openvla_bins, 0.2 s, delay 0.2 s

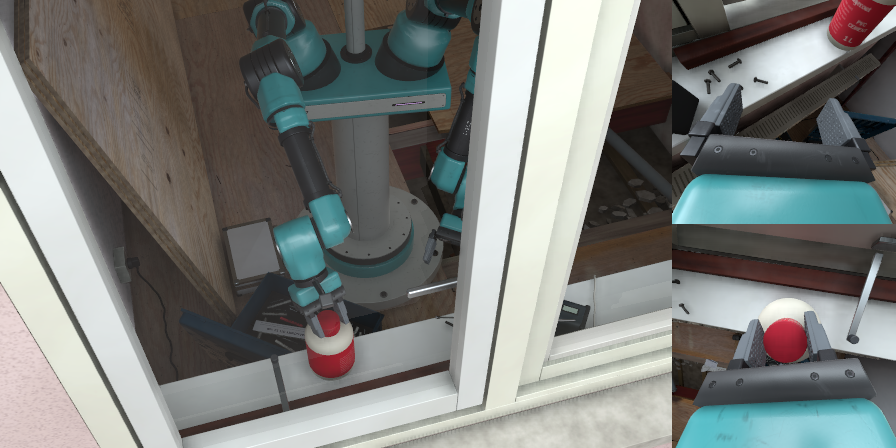R -13 199 1671, 33 88 34, -84 44 -31, 47. L 250 89 1828, -36 91 -19, -90 -29 33, 94. Camera 1549, -6 -65 -76

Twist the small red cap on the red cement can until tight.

127 128 128 130 152 157 102 128 128 128 128 128 128 255
